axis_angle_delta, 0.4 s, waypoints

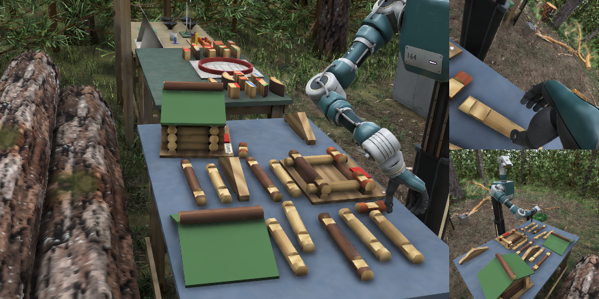R 291 193 99, 0 0 -100, -96 27 0, 49, tips 16 14 125, 21 79 125, 4 78 125, -13 79 122, -28 81 109. Base. Camera 1328 1000 789, -46 -79 -41, -87 49 4

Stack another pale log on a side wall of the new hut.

position: 0.6 0.1 -7.2; rotation: -0.73 0.68 -0.05 0.1; gripper: 4.9; thumb: 0.0 0.0 0.0; index: 0.0 0.0 0.0; middle: 0.0 0.0 0.0; ring: 0.0 0.0 0.0; little: 0.0 0.0 0.0
base: 0.1 0.1 0.0
